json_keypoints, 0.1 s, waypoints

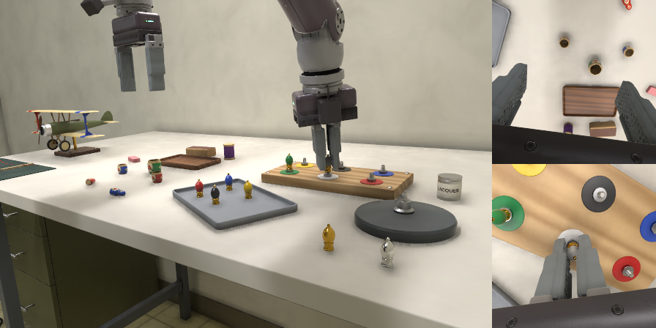R 652 -68 47, 18 4 -98, 72 -68 10, 12. L 484 234 189, 0 0 -100, 0 100 0, 94. Camera 103 -427 188, 68 70 -21, 71 -71 -4
{"right": {"points": [630.5, -72.4, 165.1, 640.3, -56.5, 45.5, 663.6, -78.5, 48.8]}, "left": {"points": [484.7, 234.2, 308.6, 484.5, 291.2, 188.6, 484.5, 177.2, 188.6]}}

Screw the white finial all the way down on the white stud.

{"right": {"points": [630.3, -72.0, 165.3, 646.7, -58.9, 46.7, 656.9, -76.1, 47.9]}, "left": {"points": [485.0, 234.4, 308.4, 484.8, 291.4, 188.4, 484.9, 177.4, 188.4]}}
